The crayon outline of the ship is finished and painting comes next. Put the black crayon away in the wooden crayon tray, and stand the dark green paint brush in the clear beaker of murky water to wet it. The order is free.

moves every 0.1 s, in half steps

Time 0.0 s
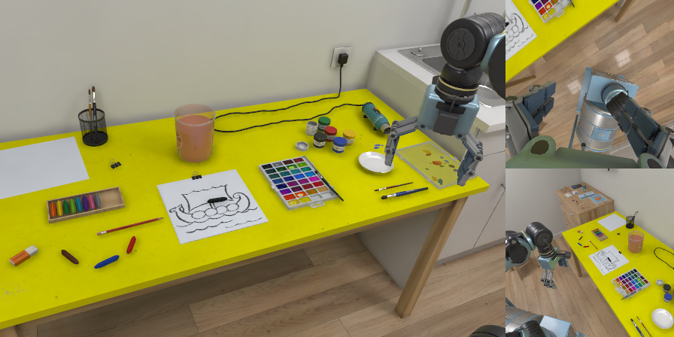C537 R595622415500600501593501463120

R500498496
R496504502502498500500
R495510512504496500491
R494524528510492499500
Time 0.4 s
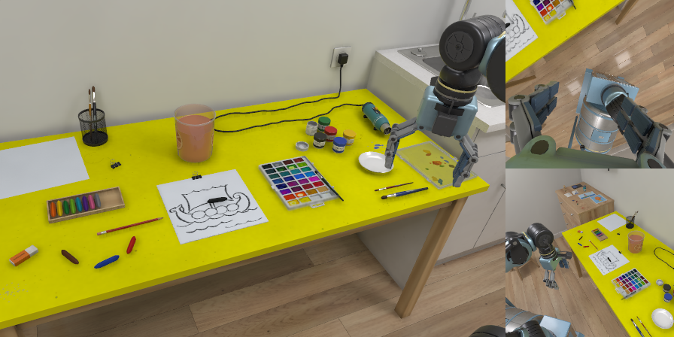C537 R595624417500600503594501465110

R493538547516488501489
R490554565520484501500
R489564579524480500489
R490568587526476500500
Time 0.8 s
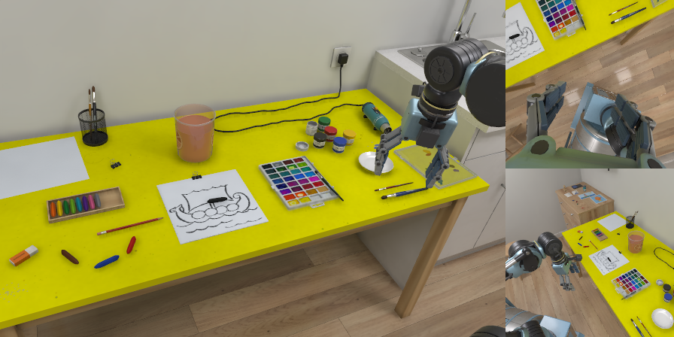C537 R593636432498599517597506478092

R490570587528476500490
R488570587528478500500
R488568587528478500490
R488568589528478500500
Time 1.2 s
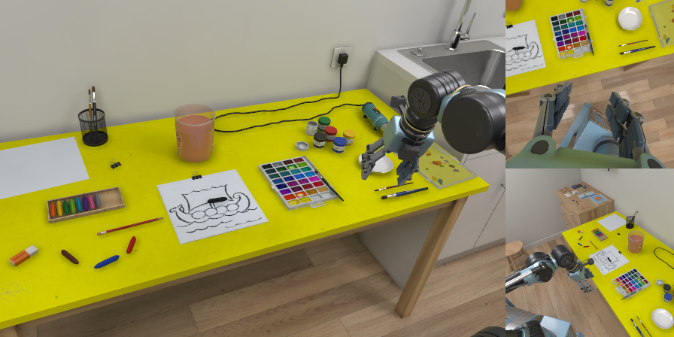C537 R591651451493594535600508497073

R490570587528478500490
R490570587528476500500
R490568587528476500490
R488568587528478502500
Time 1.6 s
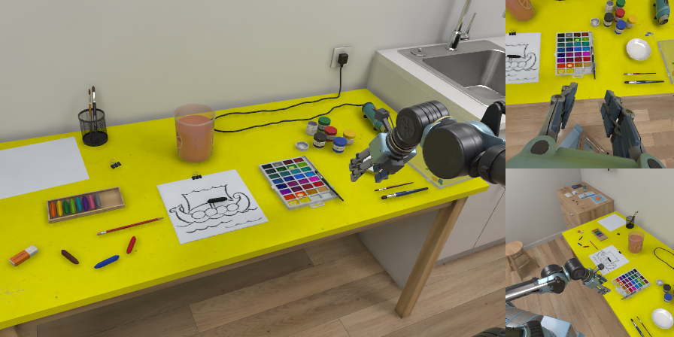C537 R589667470486585550599508515054

R488568587528478502491
R490568587526476500500
R490570585526476500495
R491570573524480500500
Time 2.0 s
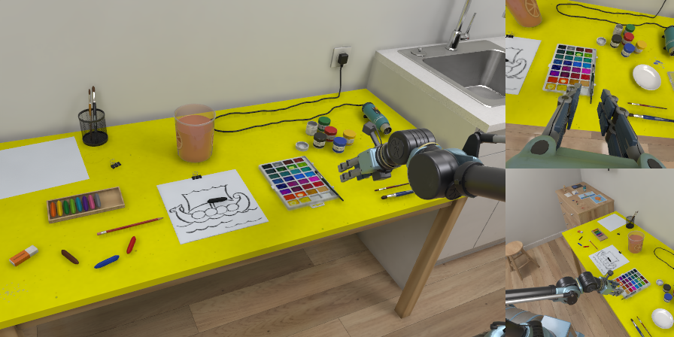C537 R587682489475574562594504533040

R492568559522484500500
R494554536516488499500
R497536516508492499500
R498518502504496500500
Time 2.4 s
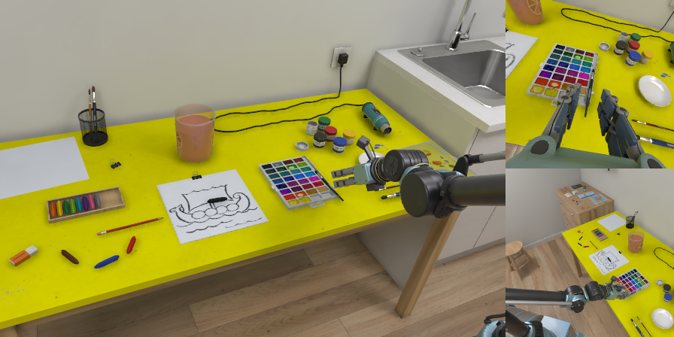C537 R586693496470568567591501541040

R498506500
R498500498
hold
hold
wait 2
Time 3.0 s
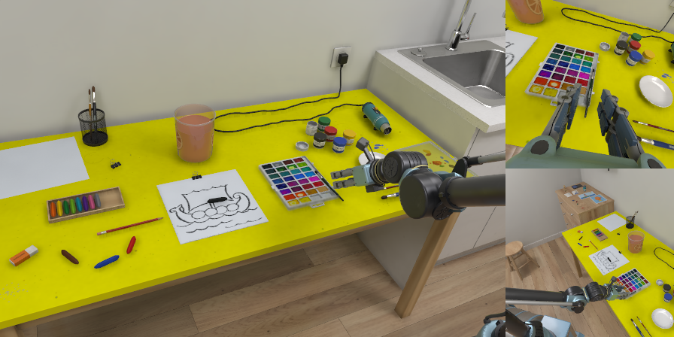C537 R586693496470568567591500541040

hold
R498496496
hold
hold
R498498498500500500497
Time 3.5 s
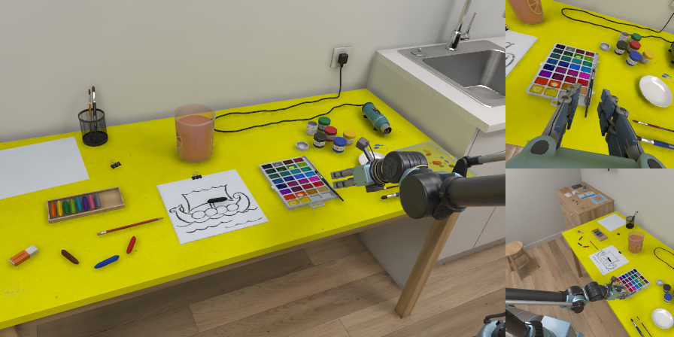C537 R586693496470568567591500541040

R500504498
R500514500500500500491
R502530502
R502542502500502498500
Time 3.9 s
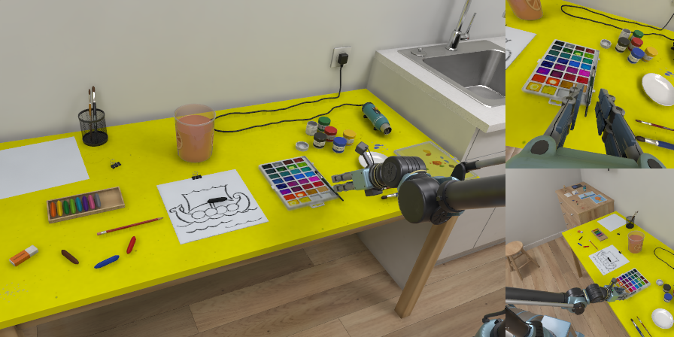C537 R586698496470568567591500541031

R502546500500502498497
R500540500
R500530500
R500520498498500500472
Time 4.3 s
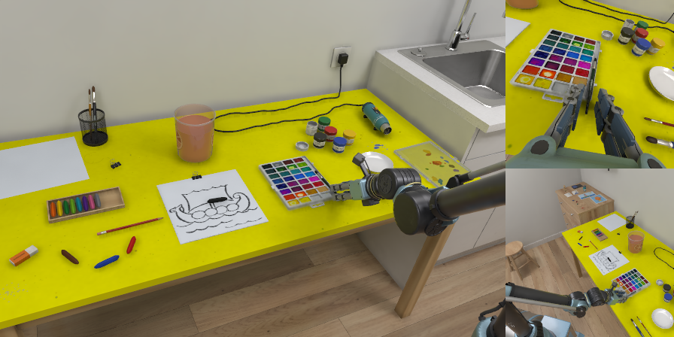C537 R587706496471568567592500540025

R498508498
R498498498
hold
hold
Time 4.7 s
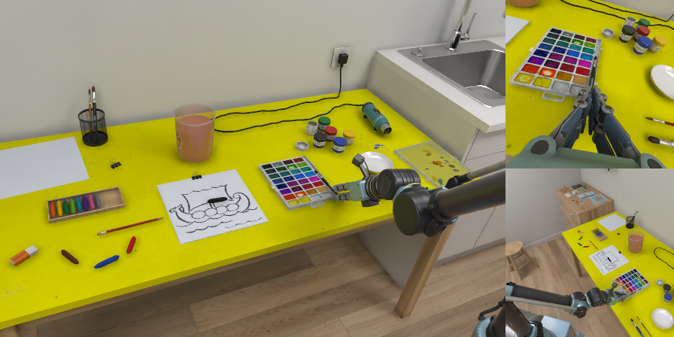C537 R587707496471568567592500540004

hold
R500486498498504502500
R498470498496506502500
R492448501490512507500
R482432505487518511500
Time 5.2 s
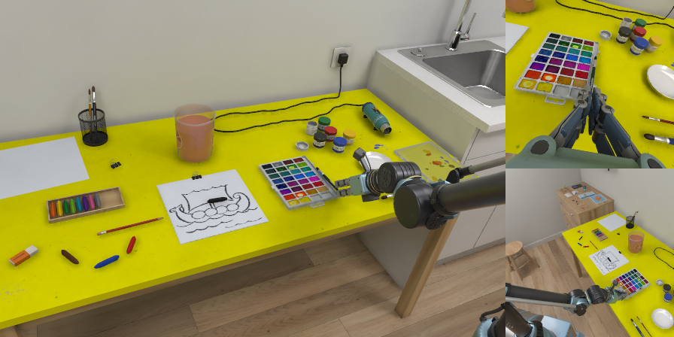C537 R586701496472570565593504536004

R463426513483522513500
R441428520479524515500
R428436527477526518500
R422442529479528517500
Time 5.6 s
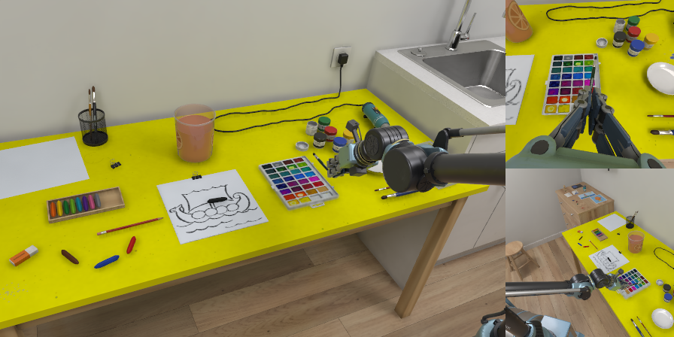C537 R576687501476577559597518517004

R418446532479528517500
R418446532477526518500
R420444530477526518500
R420444530477526518500
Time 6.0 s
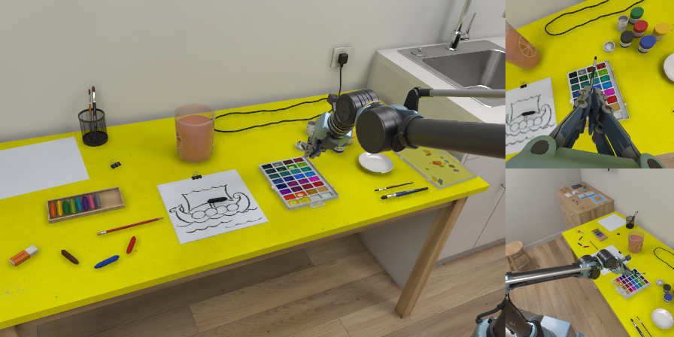C537 R559675508477584550595530492004

R418446530479526517500
R420446532479526517500
R420444530479526517500
R420444530477526518500
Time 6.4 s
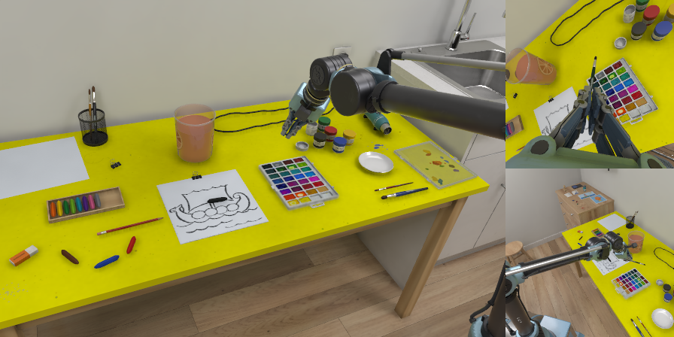C537 R542664514476588540587538468004

R420446530477526518500
R422446531477526518500
R420448530479526519500
R420450530479528519500
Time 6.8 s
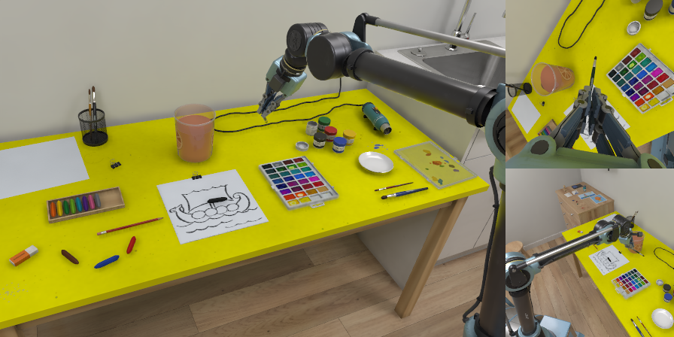C537 R525652521471591530573541445004

R422452529479528517500
R422456529477526518500
R422460529477526518500
R424464529477526518500
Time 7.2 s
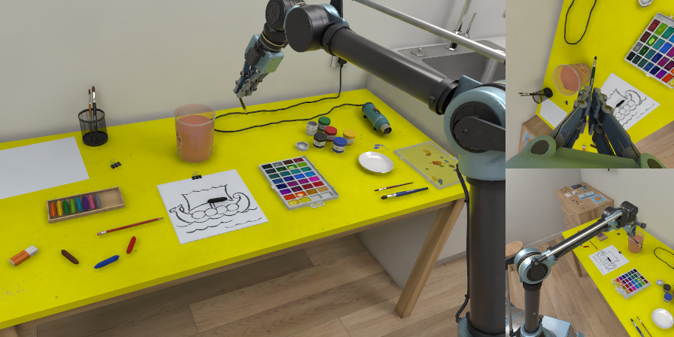C537 R508643528465592520555537425004

R426468529479526519500
R428472529479528519500
R428476527479528517500
R428480527479526517500
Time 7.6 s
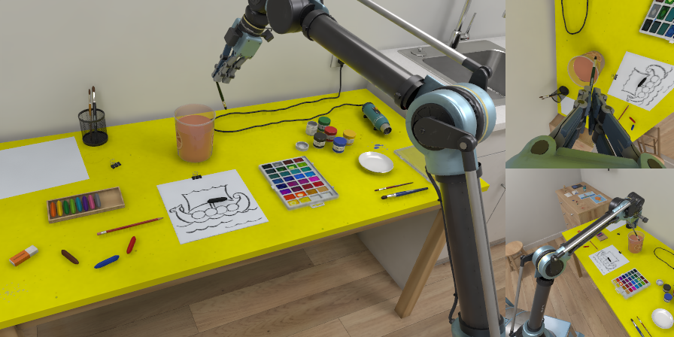C537 R493637534458590513534529411004

R430484527477526520500
R432486527477526520500
R438490524481524515500
R447494522485520513500
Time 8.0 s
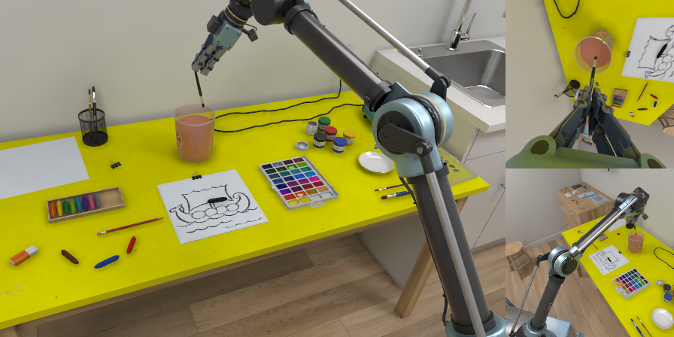C537 R478634540449586507514516402004

R465496514489514511500
R480496507494508506500
R490496501498504504500
R494498498498502502500
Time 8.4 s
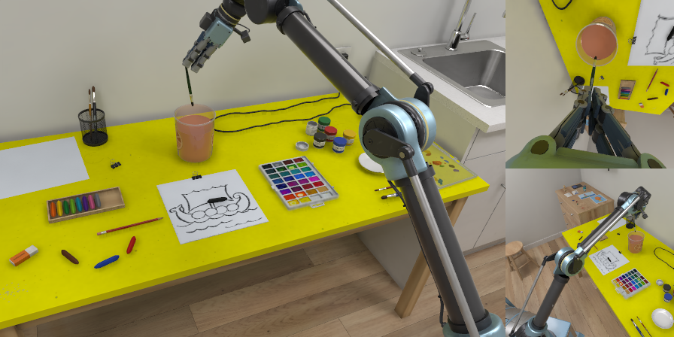C537 R473634542445583506506511401004

hold
hold
R500498498
hold
R498500498
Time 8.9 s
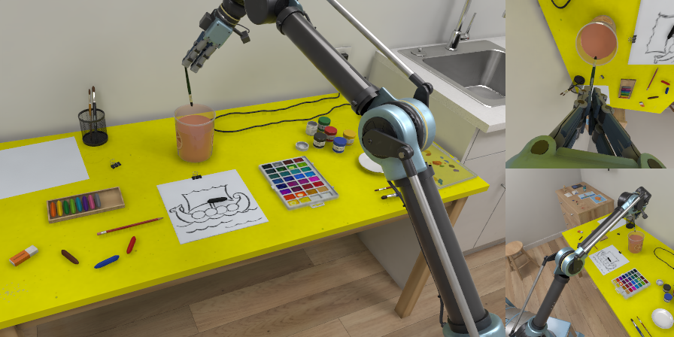C537 R473634542445583506505511401004

R498506498
R496516500500500498500
R496534504498502496500
R492554507496502494500
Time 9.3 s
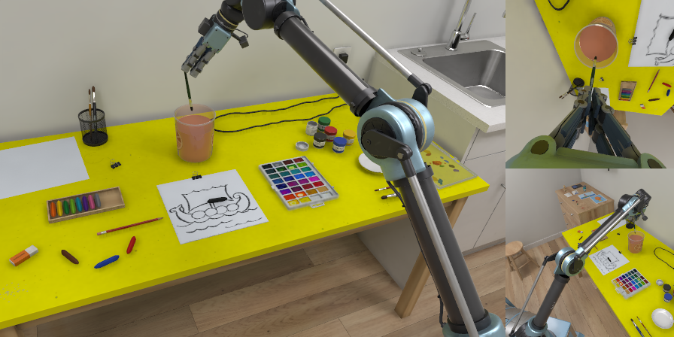C537 R472639543446584506505510401004

R491574509494500494500
R489586511491500493500
R489592513491500493500
R489592511491500493500
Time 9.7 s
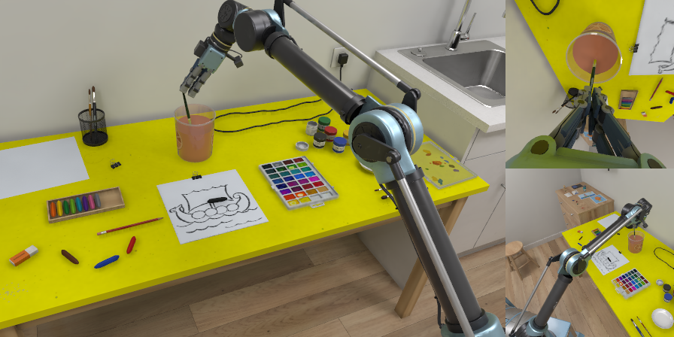C537 R470658546450587501505504400004

R491584509493500492500
R492572507496500494500
R496558502
R498544500
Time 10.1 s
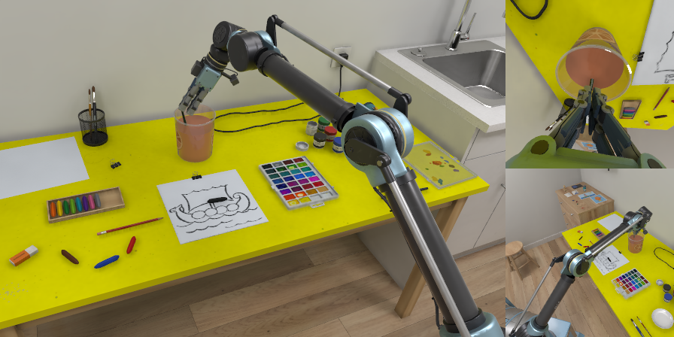C537 R469673547452588498505501400004

R500528498
R500518498500500498516
R500510498
hold
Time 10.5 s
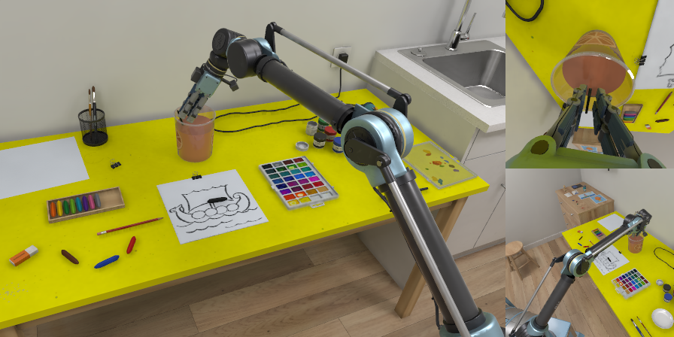C537 R469677547453588498505501400022

hold
hold
R498498498
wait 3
R502488498
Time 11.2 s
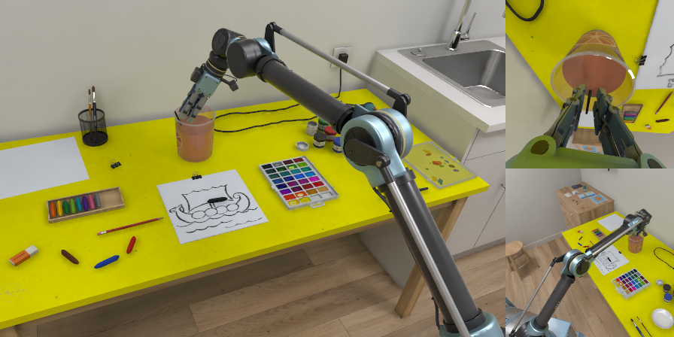C537 R469677547453588498505501400022

R504474498
R508452493500498498500
R511436485502496494505
R523432460503494488500
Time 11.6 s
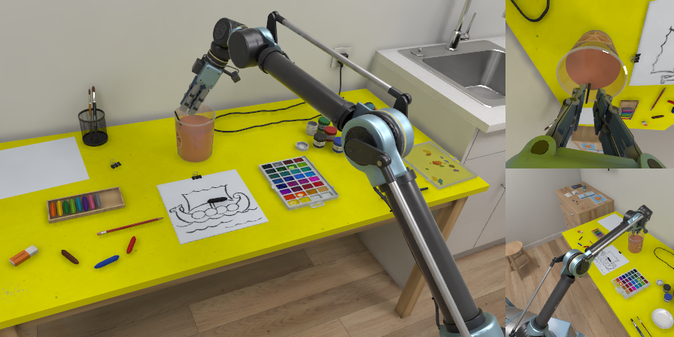C537 R471668546455589498506501400025

R534442434503492484507
R540466413505490480500
R542494405504488478504
R541516399502488478500
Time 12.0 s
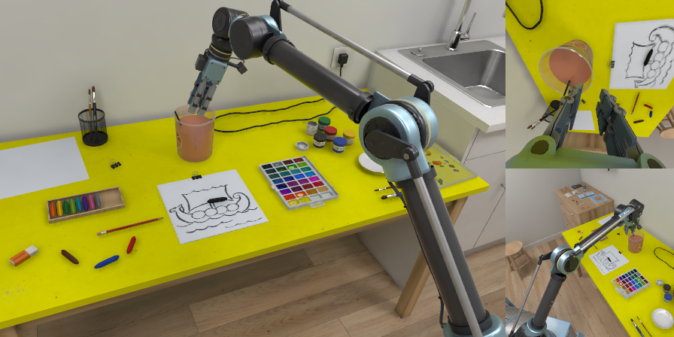C537 R479661530468595498514502401036

R541530403502490478505
R540542407502490478500
R536552409503490480503
R534562415503490480500
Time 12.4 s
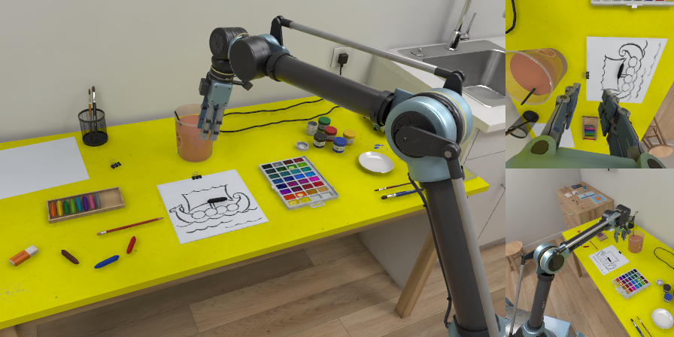C537 R487670510482598498521502402045

R533568420503490480503
R533574424503492482500
R529576430501492484500
R522574446501494486500
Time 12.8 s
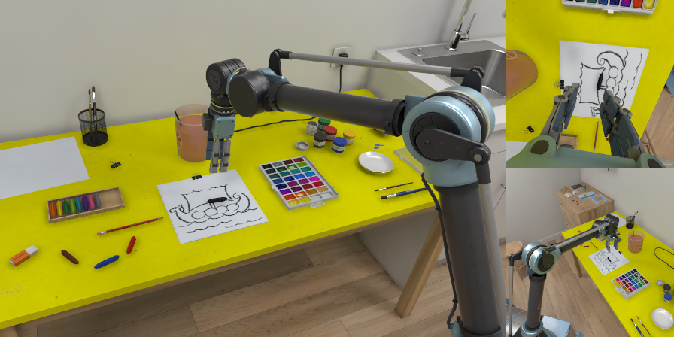C537 R494685494494600500528502404048

R513568463501496488500
R509548479499496492500
R501528492500498496503
R500514498500500498503
